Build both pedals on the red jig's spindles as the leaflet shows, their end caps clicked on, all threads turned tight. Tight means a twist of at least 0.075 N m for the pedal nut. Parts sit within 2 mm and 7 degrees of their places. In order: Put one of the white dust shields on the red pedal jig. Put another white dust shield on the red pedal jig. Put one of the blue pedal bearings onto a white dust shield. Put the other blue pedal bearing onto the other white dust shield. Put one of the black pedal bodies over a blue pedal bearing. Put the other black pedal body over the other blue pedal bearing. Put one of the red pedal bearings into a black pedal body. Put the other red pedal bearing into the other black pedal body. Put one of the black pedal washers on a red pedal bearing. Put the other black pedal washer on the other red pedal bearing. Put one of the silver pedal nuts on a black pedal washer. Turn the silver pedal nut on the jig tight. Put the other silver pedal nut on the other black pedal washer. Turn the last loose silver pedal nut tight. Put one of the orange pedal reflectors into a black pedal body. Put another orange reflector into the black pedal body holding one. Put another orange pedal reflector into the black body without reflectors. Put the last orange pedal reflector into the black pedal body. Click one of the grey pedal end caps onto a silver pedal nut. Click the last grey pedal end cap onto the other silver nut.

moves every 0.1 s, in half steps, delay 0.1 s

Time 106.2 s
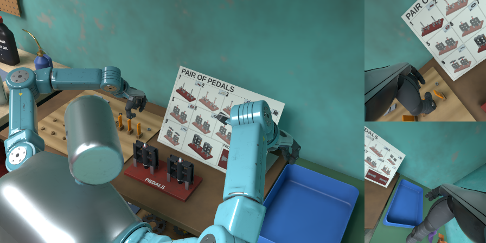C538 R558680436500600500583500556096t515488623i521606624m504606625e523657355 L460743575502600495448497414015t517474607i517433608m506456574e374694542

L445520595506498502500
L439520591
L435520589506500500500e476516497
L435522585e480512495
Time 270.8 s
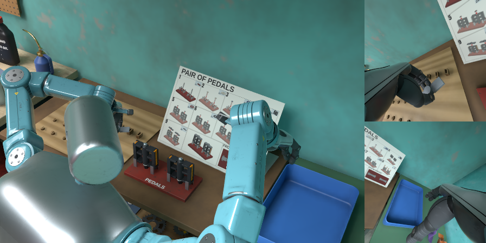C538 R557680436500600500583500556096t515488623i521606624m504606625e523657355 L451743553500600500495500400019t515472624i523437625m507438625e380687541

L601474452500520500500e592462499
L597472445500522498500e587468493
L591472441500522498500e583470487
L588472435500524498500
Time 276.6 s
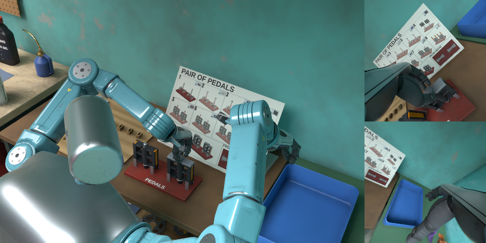C538 R558680436500600500583500556096t515488623i521606624m504606625e523657355 L503734508498600502447501415023t517474624i524435625m506436625e431675527

L459484556t499506500m500492501e438498533
L441510581500502500500t499504500e417510545
L437518591t499501500m501497500
L437518589500502500500i500499500
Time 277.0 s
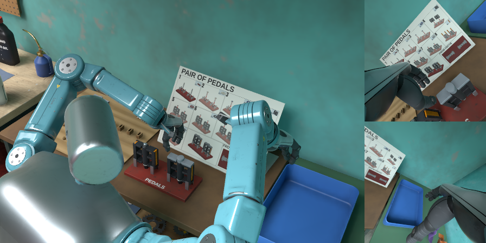C538 R557680436500600500583500556096t515488623i521606624m504606625e523657355 L493733523498600502446501416036t516479624i524428625m506428625e415676535

L437518587498502500500
L437518589e404532529
L437518589500502500500e409530519
L437518589e413534513
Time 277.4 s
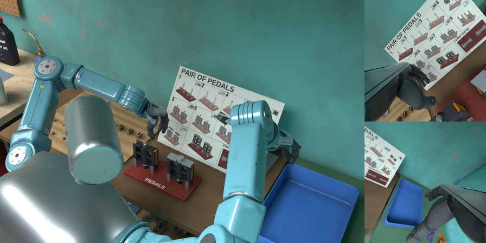C538 R557680436500600500583500556096t515488623i521606624m504606625e523657355 L479737541499600502445501417036t515479624i524428625m507428625e396683541

L437518587500502500500e417536507
L437518589500502500500e420534502
L437518589500502500500
L437516589500502500500
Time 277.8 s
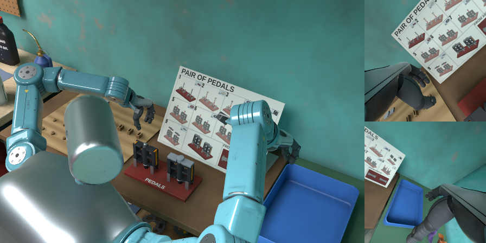C538 R557680436500600500583500556096t515488623i521606624m504606625e523657355 L466740559499600501443500418036t515479624i524428625m507428625e379691542

L437518589500502500500
L437516589
L437516589500502500500
L437516589e465520486
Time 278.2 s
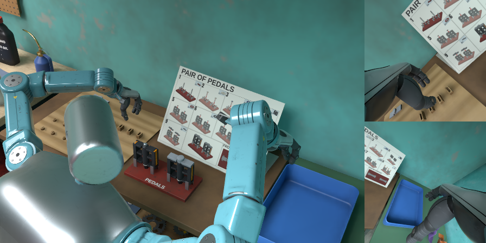C538 R557680436500600500583500556096t515488623i521606624m504606625e523657355 L453744578499600501442500419036t515479624i524428625m507428625e368698540

L437518587500502498500e470514490
L439518587
L437518589500502500500
L437518589
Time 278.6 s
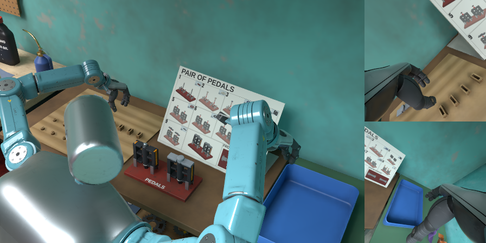C538 R557680436500600500583500556096t515488623i521606624m504606625e523657355 L439748596500600500441500419036t515479624i524428625m507428625e363701539

L437516589500502500500
L439516589
L439516589502502500500
L439518587502502500500
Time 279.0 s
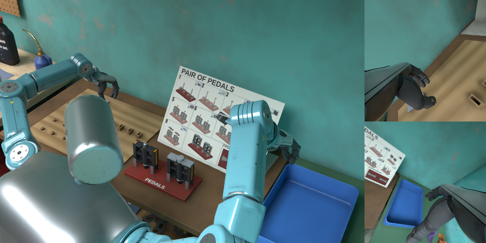C538 R557680436500600500583500556096t515488623i521606624m504606625e523657355 L426751615500600500440500420036t515479624i524428625m507428625e366704540

L437516587502502500500
L444514579
L454512564
L470508540500502500500
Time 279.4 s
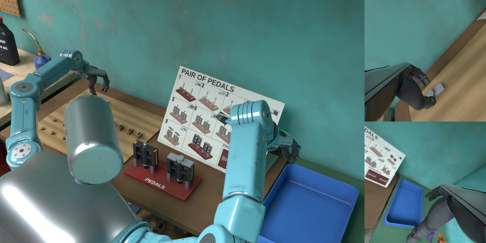C538 R557680436500600500583500556096t515488623i521606624m504606625e523657355 L415754630500600500439500421036t515479624i524428625m507428625e378707545

L485504519
hold
hold
hold
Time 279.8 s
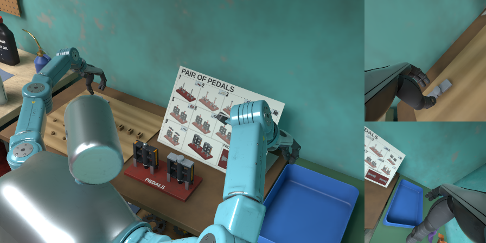C538 R557680436500600500583500556096t515488623i521606624m504606625e523657355 L413755633500600499438500422036t515479624i524428625m507428625e383708546

hold
hold
L508514496
L516528495
L514534495e492506498
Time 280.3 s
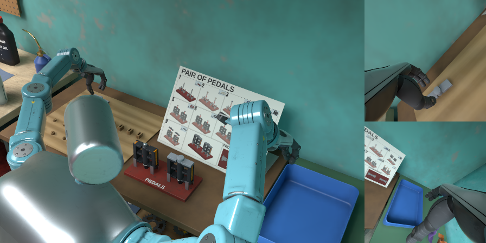C538 R557680436500600500583500556096t515488623i521606624m504606625e523657355 L414757632500600500438500421036t515479624i524428625m507428625e382709546

L508532496
L504530498
L502528500
L500518500
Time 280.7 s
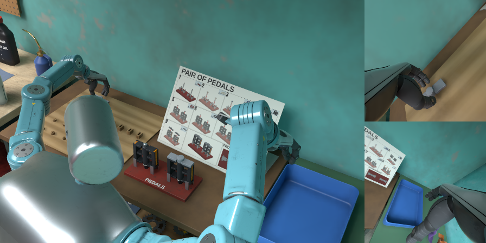C538 R557680436500600500583500556096t515488623i521606624m504606625e523657355 L416763632500600500438500421036t515479624i524428625m507428625e382711546

hold
hold
hold
Lt500498500i500503500m500502500
Lt500495500i500505500m500504500
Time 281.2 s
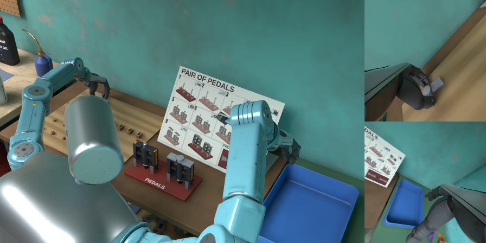C538 R557680436500600500583500556096t515488623i521606624m504606625e523657355 L416765632500600500438500421036t515479624i524428625m507428625e381711546

Lm500504500
Li500505500m500504500
Lt500496500i500505500m500504500
Li500505500m500504500
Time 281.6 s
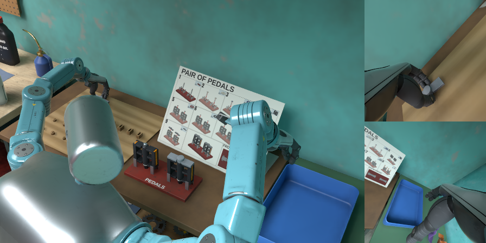C538 R557680436500600500583500556096t515488623i521606624m504606625e523657355 L416765632500600500438500421026t516474624i524434625m507433625e381711546

Lt500496500i500505500m500504500
Lt499496500i500506500m500505500
Lt499501500i500501500m500505500
Lt500497499i499502499m500501499
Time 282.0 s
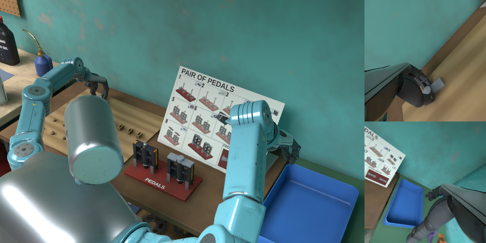C538 R557680436500600500583500556096t515488623i521606624m504606625e523657355 L416764632500600500438500421021t515473625i524438626m507437626e381711546

Lt501492498i499503499m500501499
Lt502487497i499505498m500502498
hold
Li499506498m499505498
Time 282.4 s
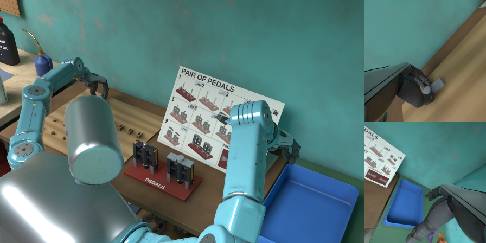C538 R557680436500600500583500556096t515488623i521606624m504606625e523657355 L416765632500600500438500421019t515471624i524438625m507436625e381711546

hold
hold
L500488500
L502474498
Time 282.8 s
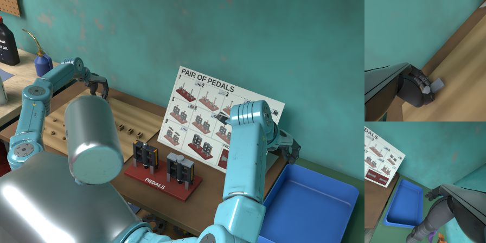C538 R557680436500600500583500556096t515488623i521606624m504606625e523657355 L416764632500600500438500421019t515471624i524438625m506437625e381711546

L511460481
L524454457502498500500
L536458432
L547466414500498500500
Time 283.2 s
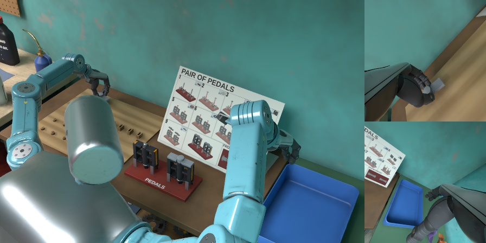C538 R557680436500600500583500556096t515488623i521606624m504606625e523657355 L420756624500600501439501421019t516471624i524438625m506437625e370706542

L551472407498498500500e447478477
L553472407498496500500
L551470407
L551472407498498500500
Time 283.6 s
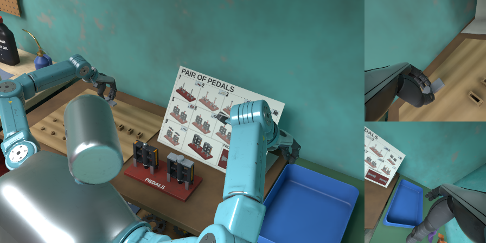C538 R557680436500600500583500556096t515488623i521606624m504606625e523657355 L431749605500600501441501419019t516471624i524438625m506437625e361702538

L551472407498496500500
L551472407
L551470407498498500500
L553472407498498500500e514478503
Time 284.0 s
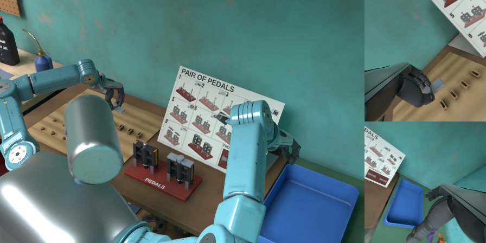C538 R557680436500600500583500556096t515488623i521606624m504606625e523657355 L442743585500600501443501418019t516471624i524438625m506437625e360701537

L551472409498496500500e522474505
L551472409e528472508
L551474409498496500500e536466508
L551470407t500490498m500504499
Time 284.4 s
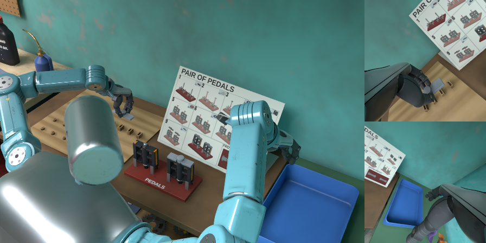C538 R558680436500600500583500556096t515488623i521606624m504606625e523657355 L453738566500600500445500417019t516471624i524438625m506437625e366695539

L551470407500498500500
L551472407498498500500
L551472409498496500500
L551472409e572446496
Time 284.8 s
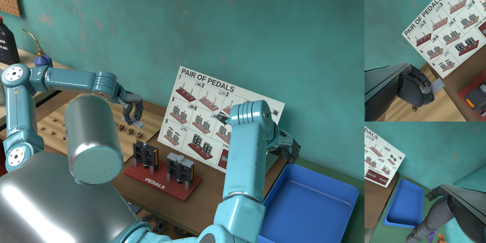C538 R557680436500600500583500556096t515488623i521606624m504606625e523657355 L463732547500600500447500415019t515471624i524438625m506437625e378686540

L551472409500498500500
L547480412500496500500
L533508440
L516532471
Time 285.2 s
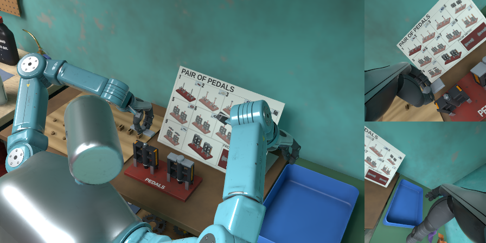C538 R558680436500600500583500556096t515488623i521606624m504606625e523657355 L473729530500600501449501414019t515471624i524438625m506437625e393677538

L504530492
hold
hold
hold
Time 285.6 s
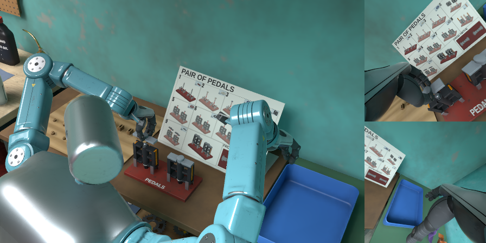C538 R557680436500600500583500556096t515488623i521606624m504606625e523657355 L474732529500600500449500414019t515471624i524438625m506437625e394678539

hold
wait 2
L501510488502496502500
L501520478504494502500
L501522480
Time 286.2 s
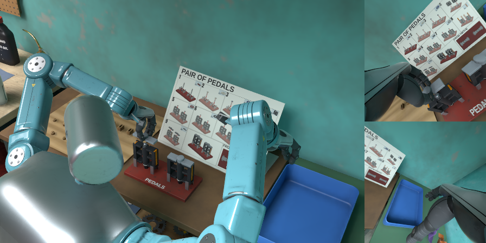C538 R557680436500600500583500556096t515488623i521606624m504606625e523657355 L473734527499600501450501413019t515471624i524438625m506437625e397678539

L500518492500498500500t502489497i500505499e512498497
L500516498500498500500
L500514500
hold
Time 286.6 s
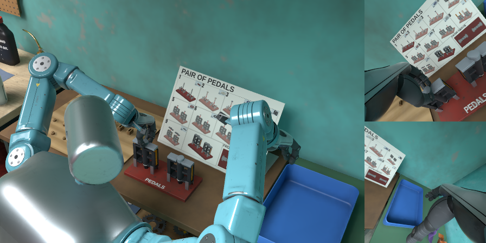C538 R557680436500600500583500556096t515488623i521606624m504606625e523657355 L474737526499600502452501412019t515471624i524437626m506436625e399678539

hold
hold
L500504500t501486496i498508498m500507497
L500506500t502475491i497514496m499512495
L500510500t504464483i497519492m499518491
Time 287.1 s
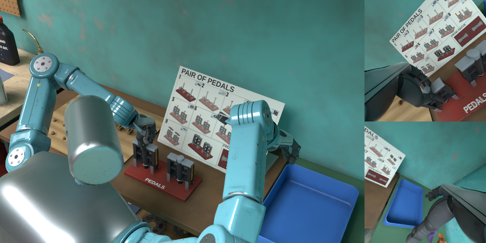C538 R557680436500600500583500556096t515488623i521606624m504606625e523657355 L474738526499600502452502412019t515471624i524437626m507437625e399678539

L498514500i497519492
L498518500t505464483i497520492m499518492
L498522502
L498524502
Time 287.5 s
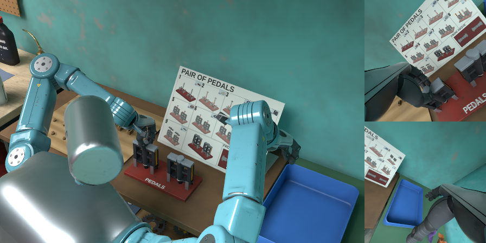C538 R557680436500600500583500556096t515488623i521606624m504606625e523657355 L474738525500600503452502412016t515469624i524438625m507438624e399678539

L498528502
hold
hold
hold
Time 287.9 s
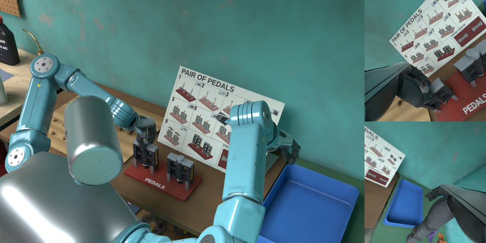C538 R557680436500600500583500556096t515488623i521606624m504606625e523657355 L474739526500600503452503412016t515470624i524439625m506439624e399679539

L496522502
L496514502
L496504500
L498496500
L498492500
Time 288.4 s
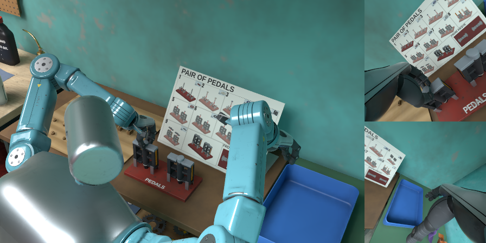C538 R558680436500600500583500556096t515488623i521606624m504606625e523657355 L474739526499600502452502412017t516470624i524438625m506438625e399679539

L500492500
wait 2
Lt501480494i499510497m499509497
Lt500499500i500500501m500501500
Lt500501500i500499500m500499500
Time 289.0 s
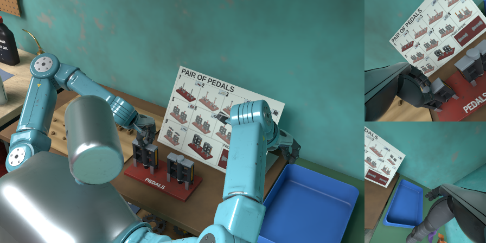C538 R557680436500600500583500556096t515488623i521606624m504606625e523657355 L474738526499600502452501412018t516471624i524438626m506438625e399678539

L498492500t500501499i500498499m500499499
L488476493t500501499i500498499m500498499
L475456487t500502500i500497500m500497500
L453444473t500507500i500492500m500491500e457470484
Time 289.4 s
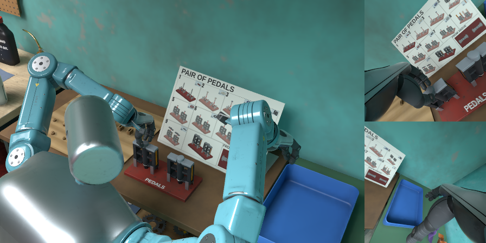C538 R558680436500600500583500556096t515488623i521606624m504606625e523657355 L471733524499600502452502412023t516473624i524435625m506436625e396676538

L436438462t500512500i500487500m500487500
L426438458t500511500i500487500m500487500
L428440460
L440452467
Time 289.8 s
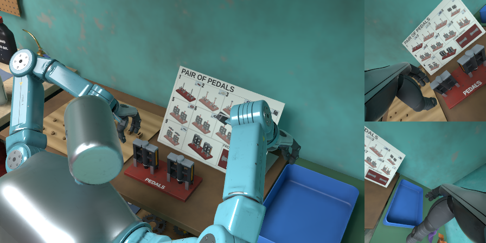C538 R557680436500600500583500556096t515488623i521606624m504606625e523657355 L457720516500600502452502412048t516484624i524422625m507422625e384671534

L455464475
L475482487
L492494496
hold
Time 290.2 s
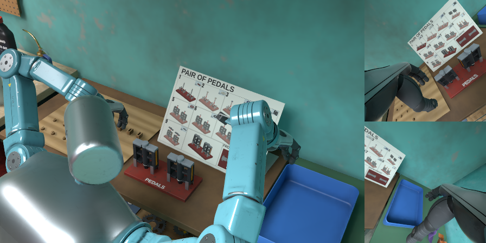C538 R557680436500600500583500556096t515488623i521606624m504606625e523657355 L451715513500600502452502412050t516486624i524421626m507421625e379670532

hold
hold
hold
hold
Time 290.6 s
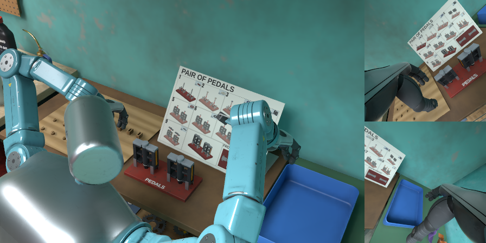C538 R557680436500600500583500556096t515488623i521606624m504606625e523657355 L451715513499600502452501412050t516486624i524421626m507421625e379670532

hold
hold
hold
hold
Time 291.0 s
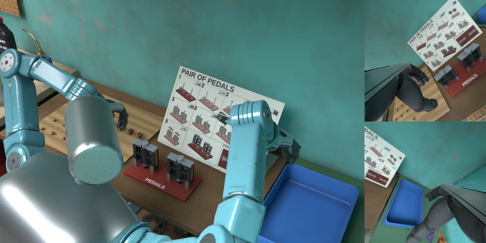C538 R557680436500600500583500556096t515488623i521606624m504606625e523657355 L451715513499600502452501412050t516486624i524421626m507421625e379670532

done
